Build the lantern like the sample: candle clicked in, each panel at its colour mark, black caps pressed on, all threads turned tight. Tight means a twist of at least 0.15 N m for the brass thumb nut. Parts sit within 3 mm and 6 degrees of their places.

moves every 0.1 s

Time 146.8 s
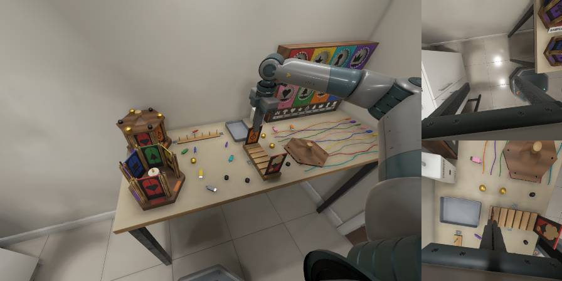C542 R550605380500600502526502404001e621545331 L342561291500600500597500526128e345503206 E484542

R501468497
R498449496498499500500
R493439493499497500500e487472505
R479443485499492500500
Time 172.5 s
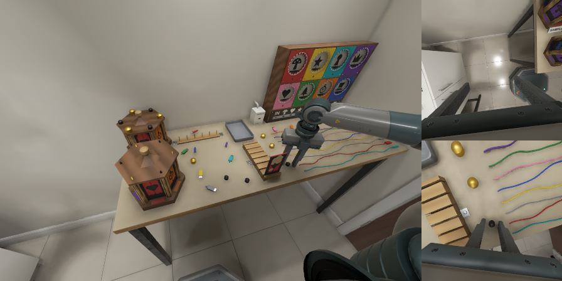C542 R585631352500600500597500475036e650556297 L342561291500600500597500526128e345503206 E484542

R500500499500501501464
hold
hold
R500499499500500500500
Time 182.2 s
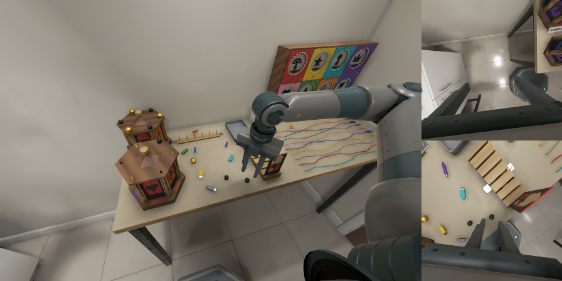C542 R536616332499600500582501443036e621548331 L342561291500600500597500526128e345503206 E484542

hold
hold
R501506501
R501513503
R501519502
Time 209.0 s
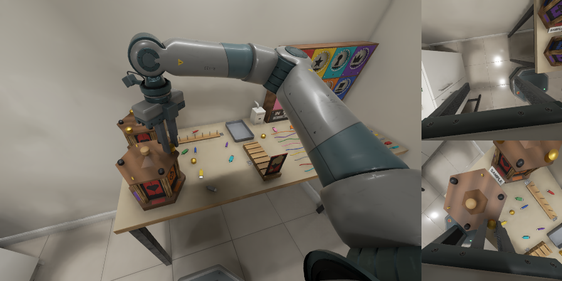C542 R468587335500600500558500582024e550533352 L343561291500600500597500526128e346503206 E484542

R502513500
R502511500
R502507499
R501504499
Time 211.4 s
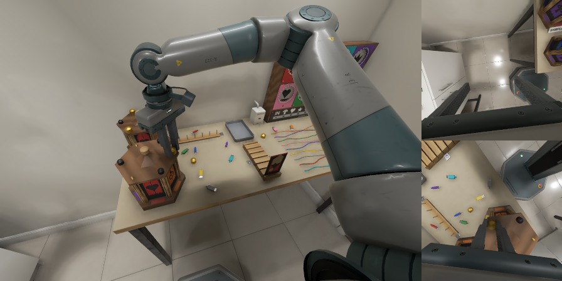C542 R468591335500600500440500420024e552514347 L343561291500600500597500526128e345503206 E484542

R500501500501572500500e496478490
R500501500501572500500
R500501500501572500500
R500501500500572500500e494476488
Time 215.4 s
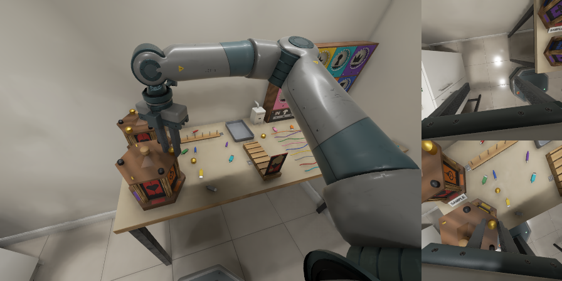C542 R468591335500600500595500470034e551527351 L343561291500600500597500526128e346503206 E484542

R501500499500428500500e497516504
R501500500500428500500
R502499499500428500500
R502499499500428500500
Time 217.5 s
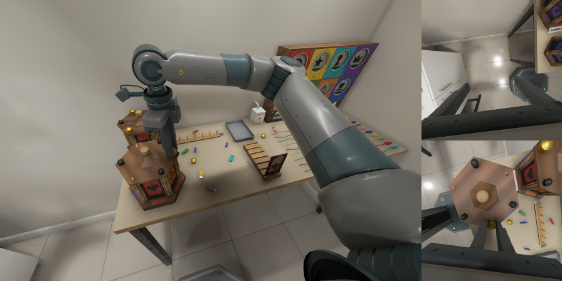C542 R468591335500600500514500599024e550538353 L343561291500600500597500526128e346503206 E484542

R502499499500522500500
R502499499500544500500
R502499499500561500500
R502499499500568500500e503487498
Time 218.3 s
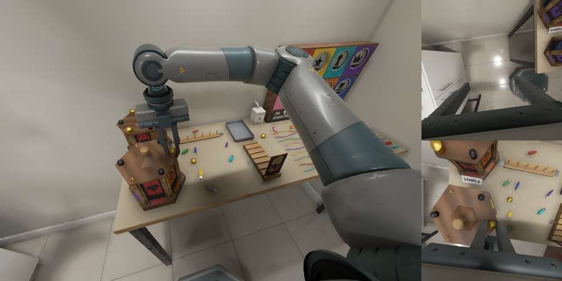C542 R468591335500600500598500519024e551532352 L343561290500600500597500526128e346503206 E484542

R502499498500572500500
R501499498500572500500
R501499498500572500500
R501499498500572500500e499482495
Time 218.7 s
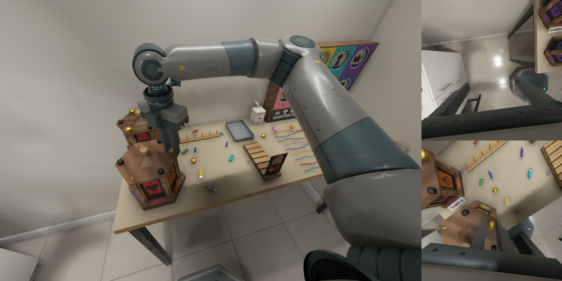C542 R468591335500600500582500443024e552527351 L343561290500600500597500526128e346503206 E484542

R501499498500572500500
R501499498500573500500
R500499498500573500500
R500499499500572500500e498481494
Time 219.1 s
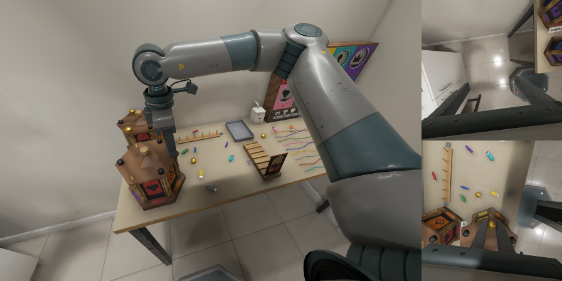C542 R468591335500600500517500401024e552521349 L343561291500600500597500526128e346503206 E484542

R500499499500572500500
R500499499500572500500
R500499499500572500500e498480492
R500499499500572500500
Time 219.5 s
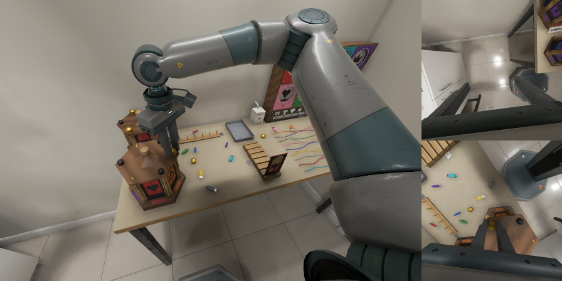C542 R468591335500600500442500418024e552515347 L343561291500600500597500526128e345503206 E484542

R500499500500573500500
R500499500500573500500e496477489
R500499500500572500500
R501499500501572500500
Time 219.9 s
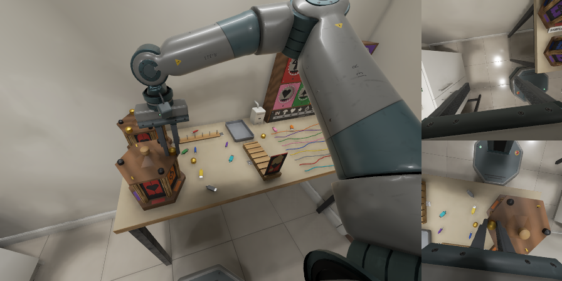C542 R468591335500600500401500484024e551507344 L343561291500600500597500526128e346503206 E484542

R501499500501572500500
R501499500501572500500
R501499500501572500500e492473484
R502499500500569500500
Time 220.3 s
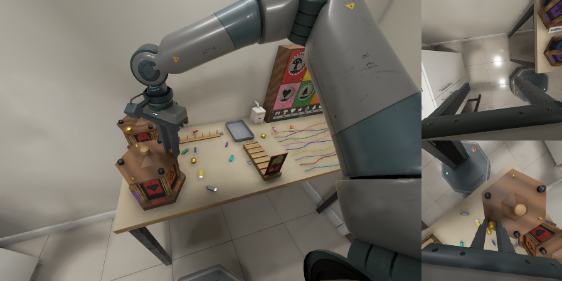C542 R468591335500600500419500559024e550500340 L343561291500600500597500526128e346503206 E484542

R502499500500551500500
hold
hold
hold
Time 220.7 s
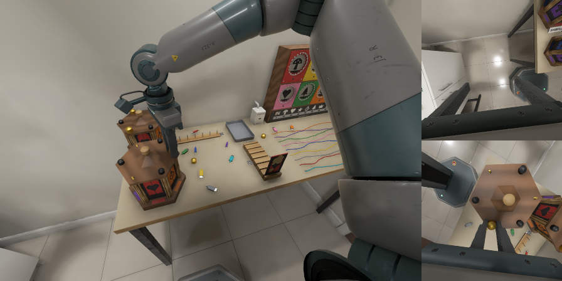C542 R468591335500600500444500583024e549495336 L343561291500600500597500526128e346503206 E484542

hold
hold
R502499500500500500510
hold
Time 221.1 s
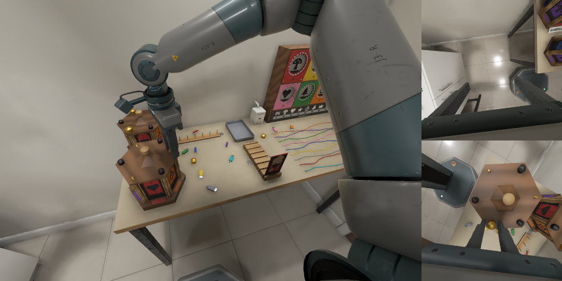C542 R468591335500600500445500583034e549495336 L343561291500600500597500526128e346503206 E484542

hold
hold
R501499499500496500500
R501499499500478500500
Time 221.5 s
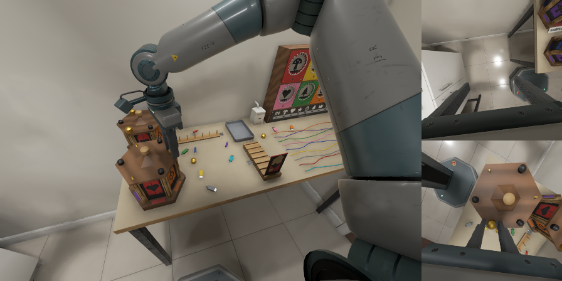C542 R468591335500600500443500582034e549495336 L343561291500600500597500526128e346503206 E484542

R501499499500457500500
R502499499500440500500
R501499500500432500500
R501499500500429500500
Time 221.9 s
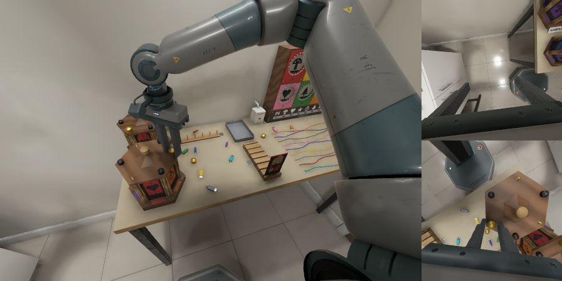C542 R468591335500600499405501533034e550501340 L343561291500600500597500526128e346503206 E484542

R501500499500428500500e502524513
R501500499500428501500
R502499499500428501500
R502499500500428501500
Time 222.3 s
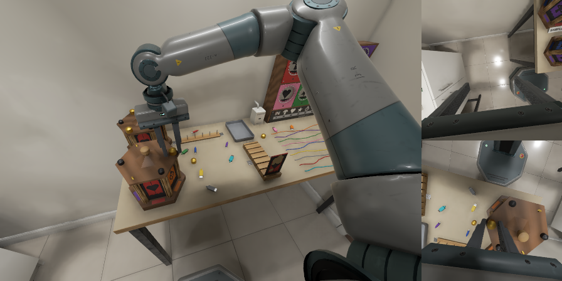C542 R468591335500600500410500456034e552509344 L343561291500600500597500526128e346503206 E484542

R502499499500428500500
R501500499500428500500e499521509
R501499499500428500500
R501499500500428500500
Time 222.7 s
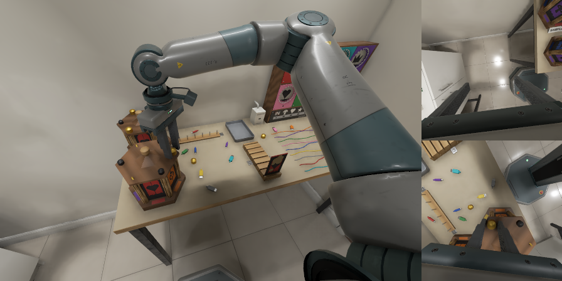C542 R468591335500600500469500405034e552516347 L343561291500600500597500526128e346503206 E484542

R501499499500428500500
R501500500500428500500
R501500499500428501500e499520506
R501499499500428500500
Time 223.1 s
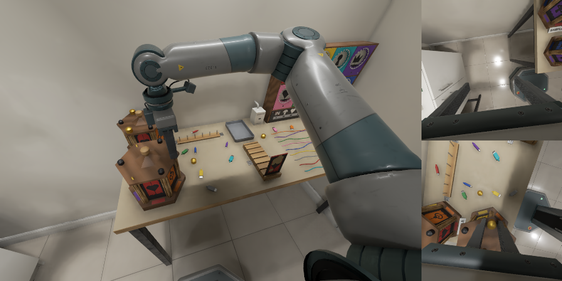C542 R468591335500600500546500411034e552523350 L343561291500600500597500526128e346503206 E484542

R502499499500428500500
R501499499500428500500
R501500499500428500500e497516504
R501499500500428500500
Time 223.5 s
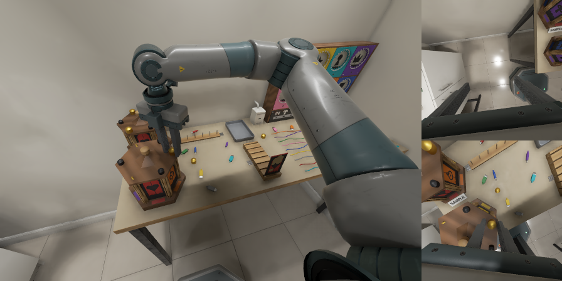C542 R468591335500600500595500470034e552528351 L343561291500600500597500526128e346503206 E484542

R501499500500428500500
R501499499500428500500
R502500499500428500500
R502500499500428500500e496513502
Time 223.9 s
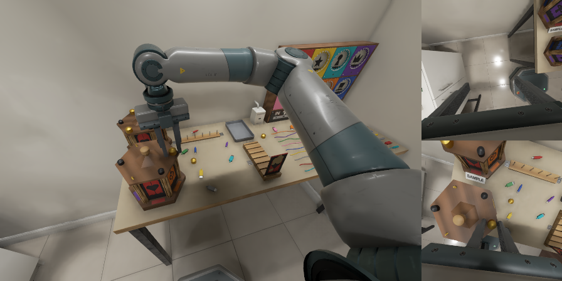C542 R468591335500600500588500547034e551533352 L343561291500600500597500526128e346503206 E484542

R501499499500428500500
R501499499500428500500
R501499499500431500500
R501499500500449500500
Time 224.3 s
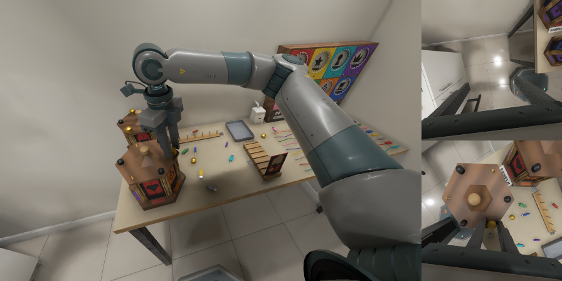C542 R468591335500600500531500595034e550537353 L343561291500600500597500526128e346503206 E484542

hold
hold
R501499499501496500466
hold
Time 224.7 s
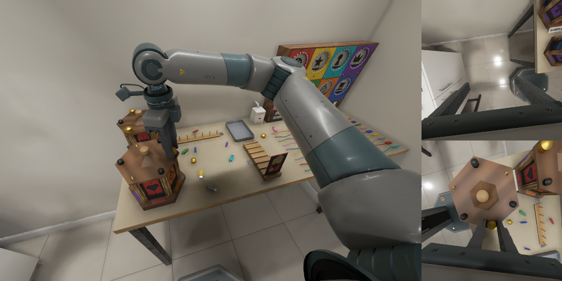C542 R468591335500600500514500599024e550538353 L343561291500600500597500526128e346503206 E484542

hold
R502499499500500500500
hold
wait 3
R502499499500522500500
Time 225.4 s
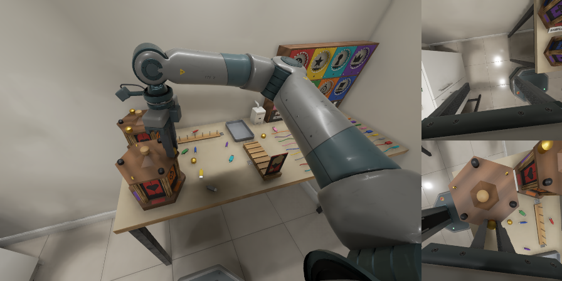C542 R468591335500600500515500599024e550538353 L343561291500600500597500526128e346503206 E484542

R502499499500544500500
R502499499500562500500e501488498
R502499499500569500500
R501499499500571500500
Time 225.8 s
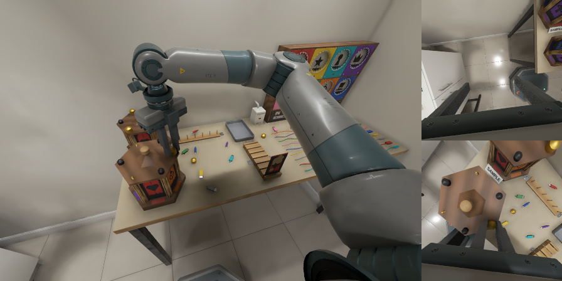C542 R468591335500600500571500571024e551535353 L343561291500600500597500526128e346503206 E484542

R501499499500572500500
R501499499500572500500e501484497
R501499499500572500500
R501499499500572500500
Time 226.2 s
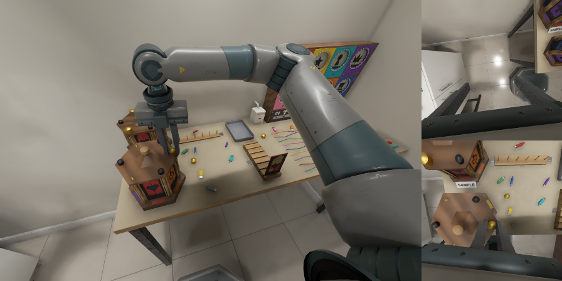C542 R468591335500600500600500499024e551531352 L343561291500600500597500526128e346503206 E484542

R501499499500573500500
R501499499500573500500e500484496
R501499499500572500500
R501499499500572500500
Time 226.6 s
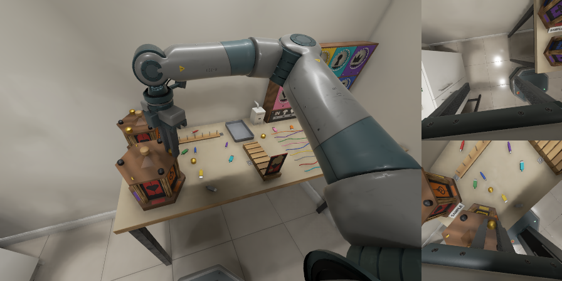C542 R468591335500600500570500428024e552526351 L343561291500600500597500526128e346503206 E484542

R501499499500572500500e499482494
R501499499500572500500
R501499499500572500500
R501499499500572500500
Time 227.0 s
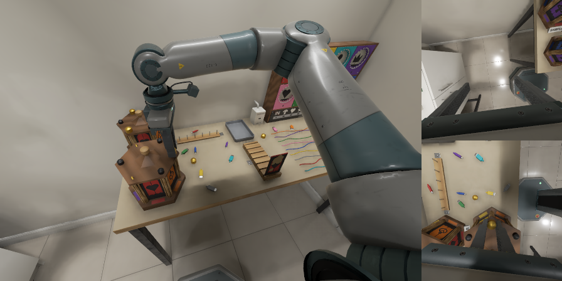C542 R468591335500600500498500400024e552520349 L343561291500600500597500526128e346503206 E484542

R501499499500573500500e498480493
R501499499500573500500
R501499499500572500500
R501499499500572500500
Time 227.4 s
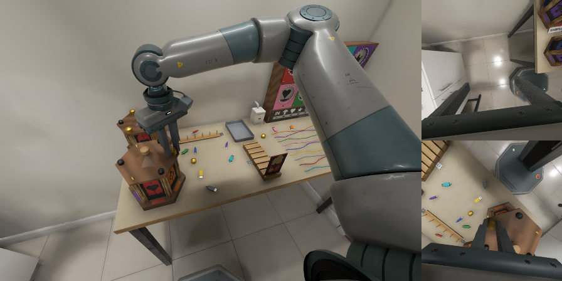C542 R468591335500600500427500432024e552514346 L343561291500600500597500526128e346503206 E484542

R501499499500572500500e497478490
R501499499500572500500
R501499499500572500500
R501499500500572500500
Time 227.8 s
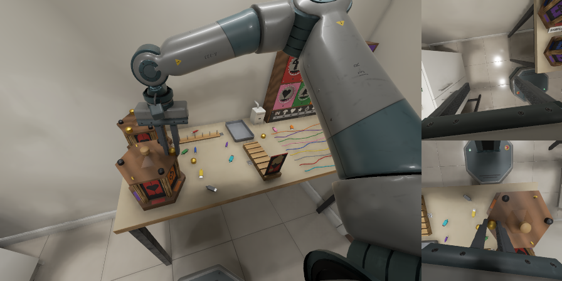C542 R468591335500600500400500504024e551506343 L343561291500600500597500526128e346503206 E484542

R501499500500572500500e493475486
R501499500500573500500
R501499500500569500500
R502499500500550500500
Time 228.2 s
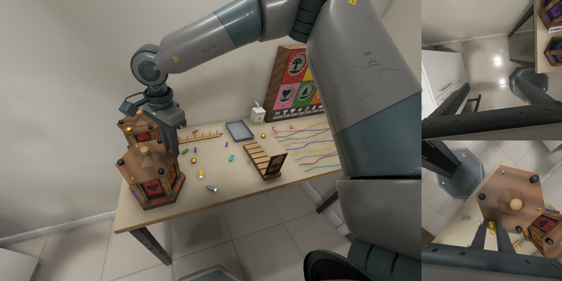C542 R468591335500600500431500573024e549498339 L343561291500600500597500526128e346503206 E484542

R502499500500529500500
hold
hold
hold
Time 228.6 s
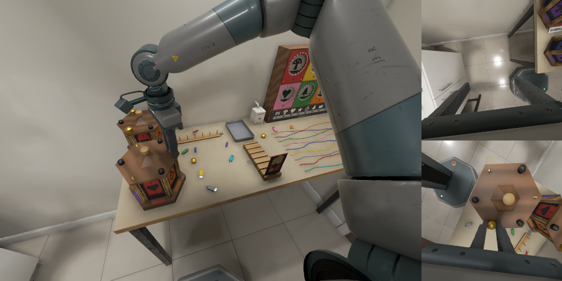C542 R468591335500600500445500583024e549496337 L343561291500600500597500526128e346503206 E484542

hold
R502499499500500500510
hold
hold
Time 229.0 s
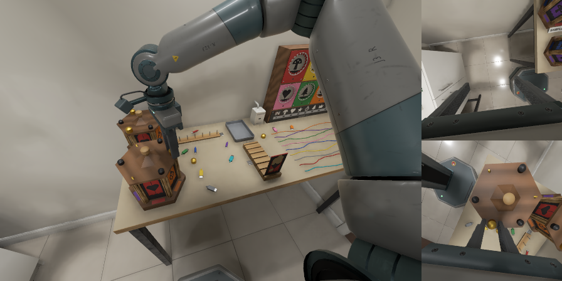C542 R468591335500600500445500583034e549496337 L343561291500600500597500526128e346503206 E484542

R501499499
R501499499500496500500
R501499499500478500500
R501499500500457500500
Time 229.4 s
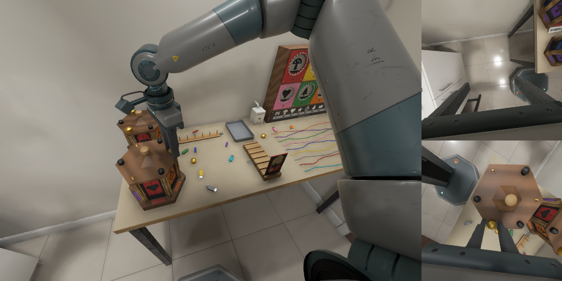C542 R468591335500600500435500576034e549496337 L343561291500600500597500526128e346503206 E484542

R501499500500440500500
R501500500500432500500
R501500499500429500500e502524513
R501499499500429500500
